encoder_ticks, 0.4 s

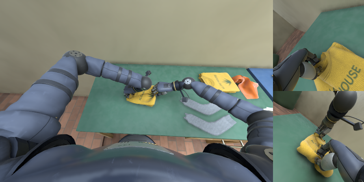R joints 42 52 -67 99 115 -44 -72, 448 -115 842, 2 34 -94, 6 94 34, 0, tips 17 44 122, 21 60 126, 5 56 124, -13 53 122, -28 55 109. L joints 82 9 -113 97 66 -99 161, 453 55 837, -2 -5 -100, -40 -92 6, 0, tips 16 -46 121, 21 -58 125, 4 -54 123, -12 -53 121, -27 -55 109. Torso joints 718. Base. Head 3 58. Camera 119 4 1415, 53 3 -85, 5 -100 0
2531,2645,1283,3169,3355,1545,1227,0,17,44,122,21,60,126,5,56,124,-13,53,122,-28,55,109,2977,2153,759,3156,2800,925,3875,0,16,-46,121,21,-58,125,4,-54,123,-12,-53,121,-27,-55,109,718,0,0,2048,2082,2709

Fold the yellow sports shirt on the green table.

2515,2636,1289,3141,3369,1528,1182,0,17,57,116,20,47,121,5,53,123,-13,53,122,-28,55,109,2966,2133,742,3134,2803,939,3893,0,17,-56,116,20,-48,121,4,-53,123,-12,-53,121,-27,-55,109,717,0,0,2048,2080,2709
